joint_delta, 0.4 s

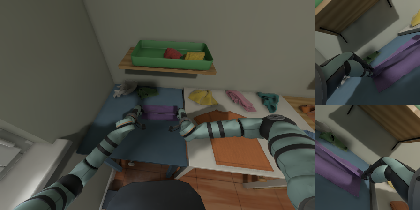R joints 62 50 -91 108 12 -87 148, 538 -155 788, 49 10 -86, 86 -19 47, 0, tips 12 48 100, 18 37 103, 4 43 105. L joints 26 18 -31 96 3 -48 61, 569 70 788, 44 -26 -86, -88 8 -47, 0, tips 12 -38 105, 20 -42 106, 4 -39 106. Torso joints 226. Base. Head -3 41. Camera 153 -5 1346, 65 -4 -76, -5 -100 1

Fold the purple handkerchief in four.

R495501487504491492516500t502501499i499496498m500496498 L484495498506484505502500t502485494i497511495m500505497 B500500500
